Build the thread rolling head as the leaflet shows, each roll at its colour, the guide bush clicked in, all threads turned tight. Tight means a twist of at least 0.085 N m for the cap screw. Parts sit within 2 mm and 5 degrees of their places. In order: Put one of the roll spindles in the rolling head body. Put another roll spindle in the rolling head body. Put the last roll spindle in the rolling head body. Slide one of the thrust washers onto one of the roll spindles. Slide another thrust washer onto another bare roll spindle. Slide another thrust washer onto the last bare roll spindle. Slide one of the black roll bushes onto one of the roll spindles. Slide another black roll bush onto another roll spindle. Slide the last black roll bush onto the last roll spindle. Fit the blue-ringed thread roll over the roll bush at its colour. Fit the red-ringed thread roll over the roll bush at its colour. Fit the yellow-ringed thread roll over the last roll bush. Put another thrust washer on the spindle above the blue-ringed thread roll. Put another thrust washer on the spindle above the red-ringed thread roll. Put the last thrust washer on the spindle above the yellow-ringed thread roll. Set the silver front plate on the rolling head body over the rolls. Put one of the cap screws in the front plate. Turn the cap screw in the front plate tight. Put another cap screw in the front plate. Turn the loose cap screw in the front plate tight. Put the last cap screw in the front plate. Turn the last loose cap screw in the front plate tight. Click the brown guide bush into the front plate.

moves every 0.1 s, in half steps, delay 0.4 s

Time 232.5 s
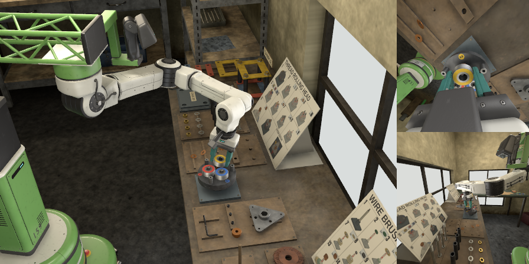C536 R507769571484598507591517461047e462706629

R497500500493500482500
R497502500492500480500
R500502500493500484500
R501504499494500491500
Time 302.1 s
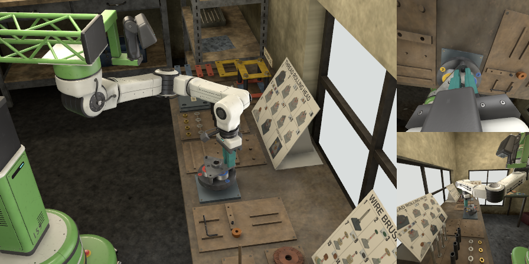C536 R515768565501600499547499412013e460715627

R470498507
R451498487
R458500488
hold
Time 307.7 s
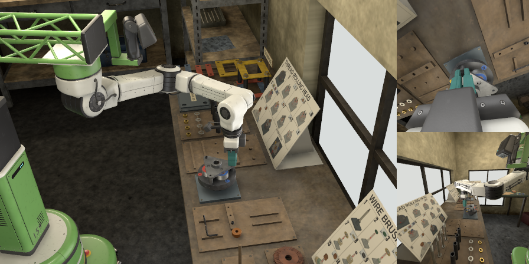C536 R518768566500600500481500402009e462711627

hold
R500500500500510500500
R500500500500520500500
R500500500500524500500
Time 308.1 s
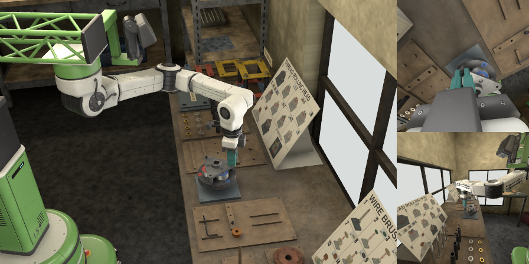C536 R518768566500600500468500405009e462710627

R500500500500522500500
R499500501500514500500
hold
hold
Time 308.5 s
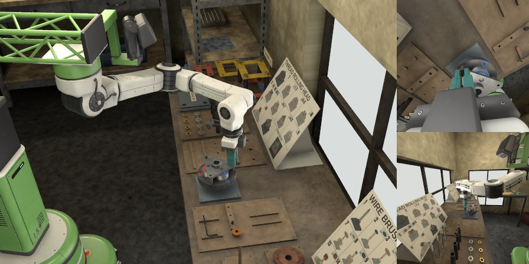C536 R518768566500600500461500408009e462710627

R500500500500508500500
R500500500500518500500
R500500500500524500500
R499500501500522500500
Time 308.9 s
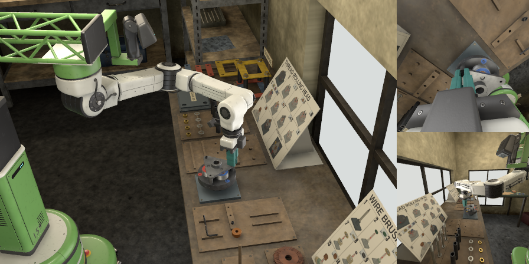C536 R518768566500600500452500412008e462709627

R499500501501514499500
hold
hold
R500500500500500500510
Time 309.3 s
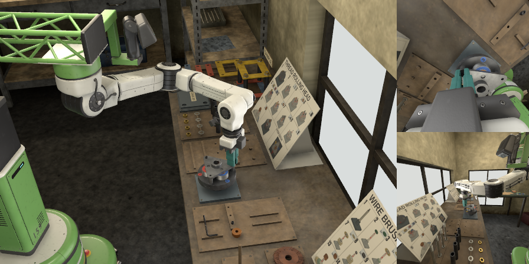C536 R518768566500600499443499418008e462709627

hold
hold
hold
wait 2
R499498499
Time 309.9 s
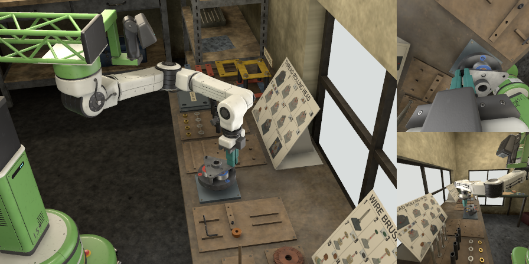C536 R518768566500600500438500422008e462709627

R499486499500498500500
R499476493500494500500e507482499
R497478475500484500500
R498488455500474500500
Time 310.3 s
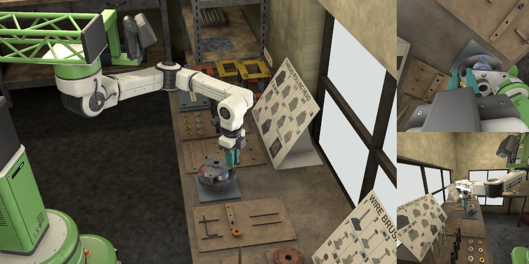C536 R518768566500600500438500422018e462709627

R496502442500466500500
R496512436500462500500
R496518436500462500500
R496522439500462500500e529516461
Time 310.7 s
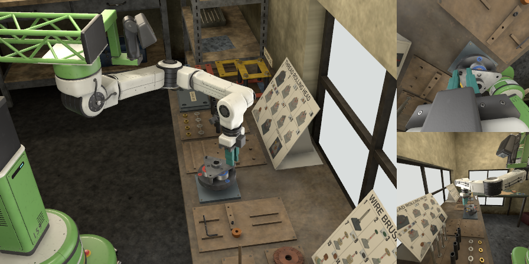C536 R517765563500600500444500417018e463706627

R496524439500462500500
R496524439500462500500
R496524439500462500500
R495526441500462500500
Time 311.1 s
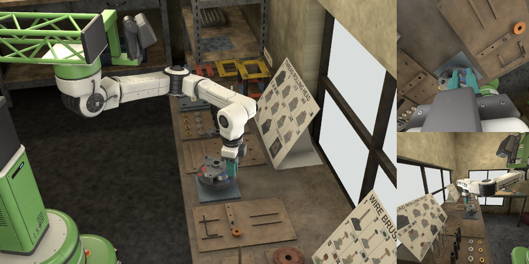C536 R517767550500600500468500405018e470710619

R495528441499462499500
R495528441499462499500e517522455
R496528442500462500500e517520455
R496528442500462500500e516520453
